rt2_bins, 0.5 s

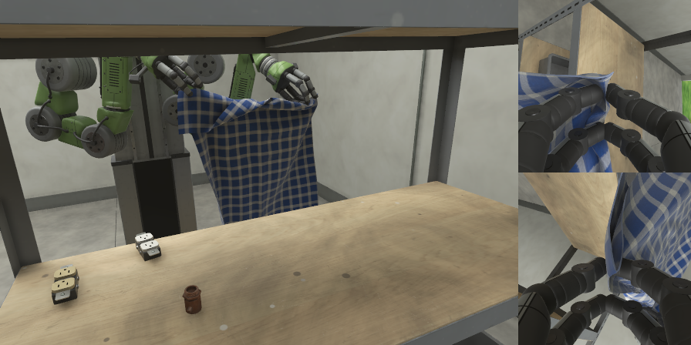R 303 104 1260, 51 61 -61, -84 20 -50, 0, tips 18 -4 148, 18 12 148, -18 5 147, -18 -4 148. L 292 448 1208, 67 47 -58, 64 3 76, 0, tips 20 6 148, 18 -9 148, -18 -4 147, -18 5 147. Camera 1174 -61 1298, -89 34 -30, 37 93 -4

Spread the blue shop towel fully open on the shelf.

0 158 128 77 98 134 120 255 128 128 128 128 128 128 128 128 128 128 128 128 160 127 79 107 138 122 255 128 128 128 128 128 128 128 128 128 128 128 128
